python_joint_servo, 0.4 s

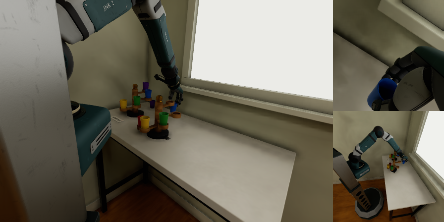R joints 29 46 95 0 20, 639 -294 108, 15 15 -98, 71 -71 0, 33, tips 15 21 124, 21 69 125, 4 70 125. Torso joints 667. Base. Camera -238 -230 367, 94 -3 -33, -1 -100 6
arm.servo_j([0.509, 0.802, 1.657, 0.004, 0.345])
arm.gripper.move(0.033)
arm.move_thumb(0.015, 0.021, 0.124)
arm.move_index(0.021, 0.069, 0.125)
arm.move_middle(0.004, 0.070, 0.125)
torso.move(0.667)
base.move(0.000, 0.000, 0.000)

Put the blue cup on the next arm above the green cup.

arm.servo_j([0.608, 0.596, 1.824, 0.048, 0.346])
arm.gripper.move(0.018)
arm.move_thumb(0.016, 0.031, 0.122)
arm.move_index(0.021, 0.063, 0.124)
arm.move_middle(0.004, 0.066, 0.124)
